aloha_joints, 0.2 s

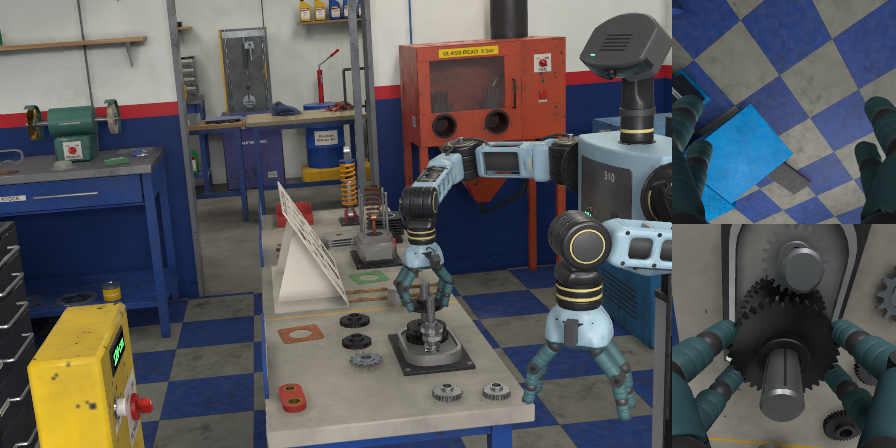R joints 88 56 -96 114 86 -83 55, 430 -201 912, 0 0 -100, 100 6 0, 61, tips 19 -38 131, 19 38 131, -19 38 131, -19 -38 131. L joints 66 88 -58 97 -90 98 149, 413 491 1001, 0 0 -100, -77 64 0, 110, tips 19 63 131, 19 -63 131, -19 -63 131, -19 63 131. Torso joints 691. Base. Camera 890 1454 1517, -16 -96 -24, -98 18 -7
[1.153, 1.528, -1.010, 1.687, -1.569, 1.714, 2.597, 0.98, 0.019, 0.063, 0.131, 0.019, -0.063, 0.131, -0.019, -0.063, 0.131, -0.019, 0.063, 0.131, 1.534, 0.970, -1.675, 1.994, 1.499, -1.455, 0.965, 0.54, 0.019, -0.038, 0.131, 0.019, 0.038, 0.131, -0.019, 0.038, 0.131, -0.019, -0.038, 0.131, 0.691, 0.000, 0.000, 0.000]

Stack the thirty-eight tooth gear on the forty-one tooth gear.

[1.153, 1.530, -1.010, 1.688, -1.568, 1.713, 2.596, 0.99, 0.019, 0.063, 0.132, 0.019, -0.064, 0.131, -0.019, -0.063, 0.131, -0.019, 0.064, 0.131, 1.479, 0.963, -1.703, 1.980, 1.441, -1.398, 0.968, 0.41, 0.019, -0.026, 0.129, 0.019, 0.018, 0.127, -0.019, 0.018, 0.128, -0.019, -0.018, 0.127, 0.692, 0.000, 0.000, 0.000]
